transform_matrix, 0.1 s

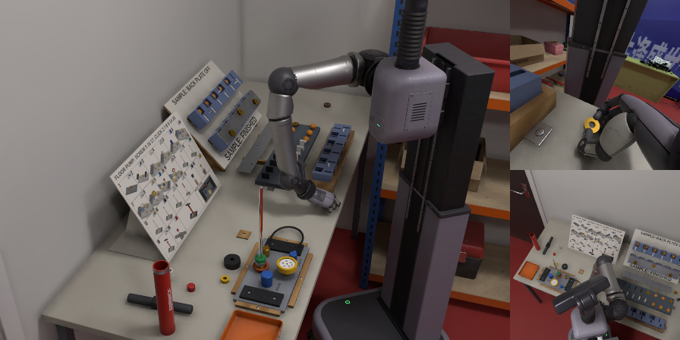R 206 -101 -2, -34 -41 -85, -77 63 0, 10, tips 16 22 91, 15 53 91, 5 37 59, -8 34 53. Base. Camera 883 1351 1126, -24 -81 -53, -96 28 0
matrix: -0.536 -0.774 -0.336 0.206 -0.658 0.633 -0.409 -0.101 0.529 0.002 -0.848 -0.002; gripper: 0.010; thumb: 0.016 0.022 0.091; index: 0.015 0.053 0.091; middle: 0.005 0.037 0.059; ring: -0.008 0.034 0.053
base: 0.000 0.000 0.000

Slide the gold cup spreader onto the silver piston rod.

matrix: -0.537 -0.774 -0.337 0.205 -0.657 0.634 -0.409 -0.101 0.530 0.002 -0.848 0.003; gripper: 0.000; thumb: 0.014 0.027 0.088; index: 0.016 0.047 0.088; middle: 0.005 0.037 0.057; ring: -0.008 0.034 0.051
